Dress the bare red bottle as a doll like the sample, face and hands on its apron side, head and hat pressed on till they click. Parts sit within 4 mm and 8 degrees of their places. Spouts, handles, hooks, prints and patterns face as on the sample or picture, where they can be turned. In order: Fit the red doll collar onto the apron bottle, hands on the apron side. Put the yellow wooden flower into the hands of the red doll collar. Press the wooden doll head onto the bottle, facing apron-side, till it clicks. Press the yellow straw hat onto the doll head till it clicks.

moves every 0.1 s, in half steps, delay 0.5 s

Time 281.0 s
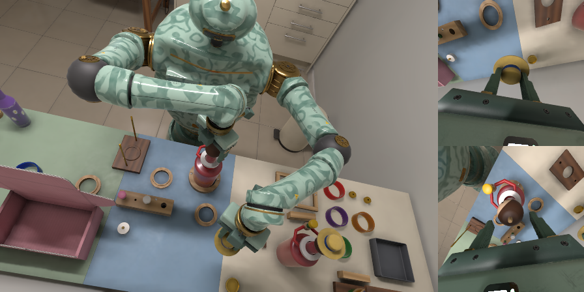C559 R521657333500600501567500425076e447608345 L538667275488598484581500441039e602627327

R425508565 L478458600
R427510567 L480468603502500498500
R435508564 L480476599
R444506557 L483482589
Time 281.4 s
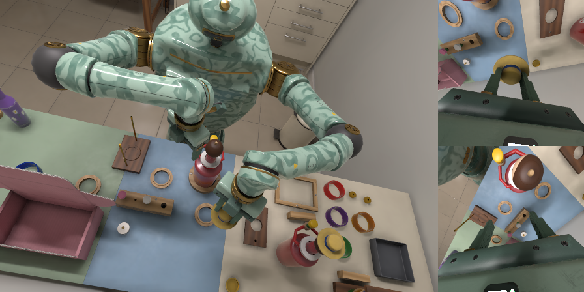C559 R501655335501600500566500425076e427608352 L534656293488598483580500441039e605617331

R460504542 L487488567
R475504530 L492494543
R488502515 L496498522
L499498508
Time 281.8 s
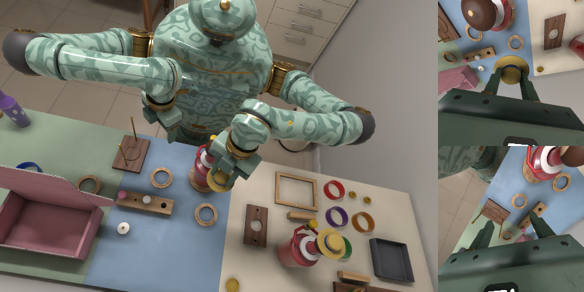C559 R485657349501600500567499425076e411612362 L529647314488598483580499441039e605606336

hold
hold
hold
L501500514
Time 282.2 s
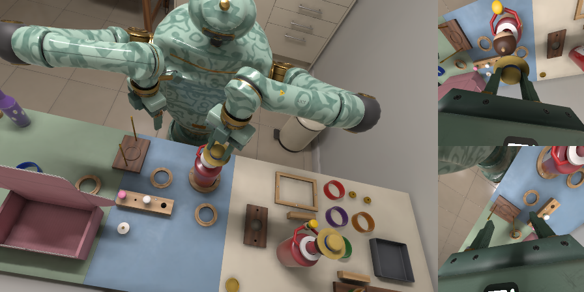C559 R477658357500600500566500425076e405613367 L526645327489598484580499441039e604602338

L501502528e504500502
L502502538
L504504543
L503508530
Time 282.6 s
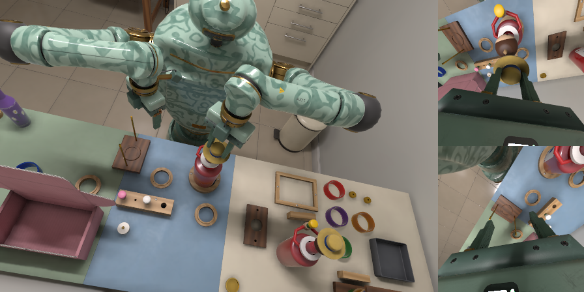C559 R477658357500600500566500425076e405613367 L526645327489598484580500441039e604602338

L500512516
L499516506
L500518502
L500518502
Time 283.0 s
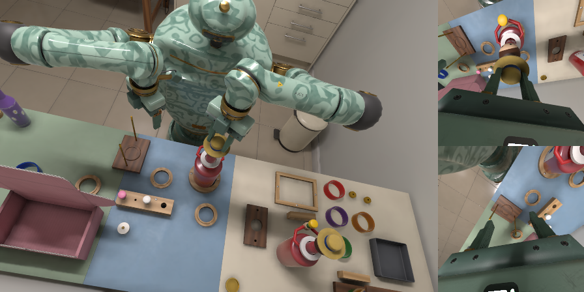C559 R477658357500600500566500425076e405614367 L527646334489598484580499440039e604601339

L502516502
L502510502
hold
L500504500
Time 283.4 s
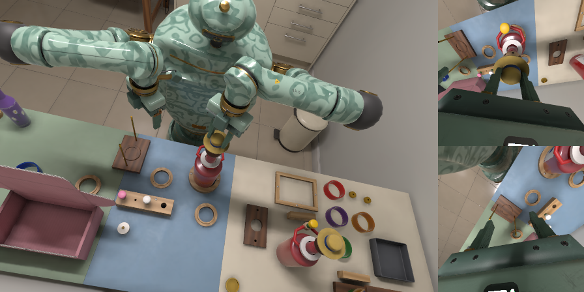C559 R477658357500600501566500425076e405614367 L527649336489598484580500440039e604602339

hold
hold
L500510502
L502516502
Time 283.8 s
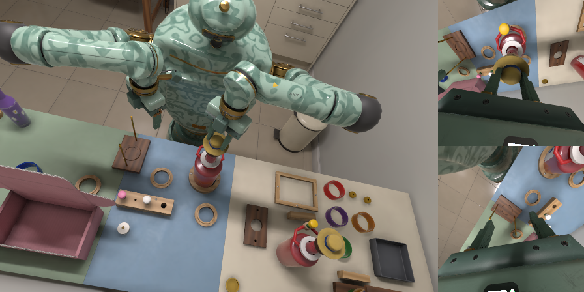C559 R477658357500600500566500425076e405614367 L527651337488598484580500441039e605603338

L502522502
R500500500 L500528502
hold
L500524500
L500516500
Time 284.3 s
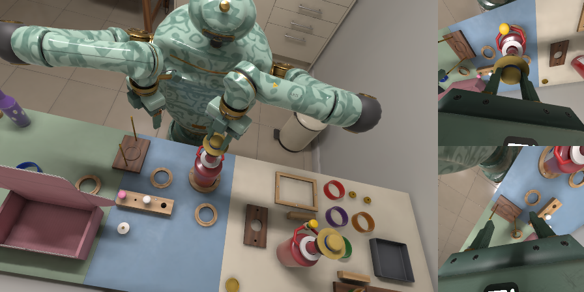C559 R477658357500600500566500425076e405614367 L527651336488598483580500441039e605603338

L500506500
L500496502
L500490502
L500488502
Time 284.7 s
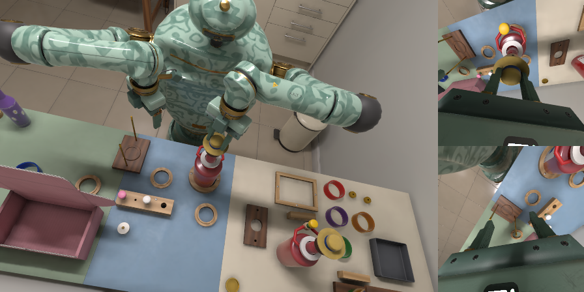C559 R477658358500600500566500425076e405614367 L527652337488598483580500440039e605603338

hold
hold
hold
L500502500
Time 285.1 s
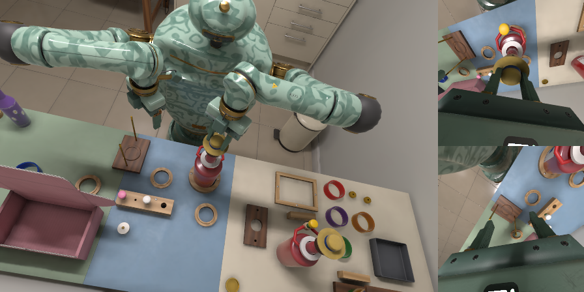C559 R477658357500600501566500425076e405614367 L527652336489598484580500440039e604602338

L500508500
L502504502
L502502502500500500523
hold
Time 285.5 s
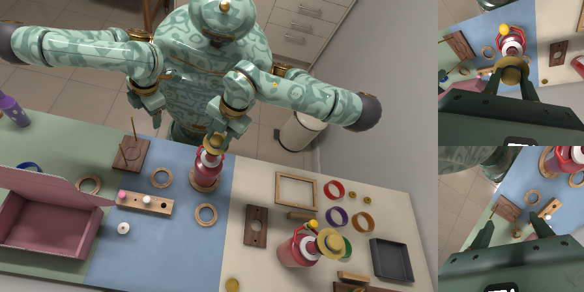C559 R477658357500600500566500425076e405614367 L527651336489598484580500440039e604602338

L500502502
hold
L500498502
L500488500
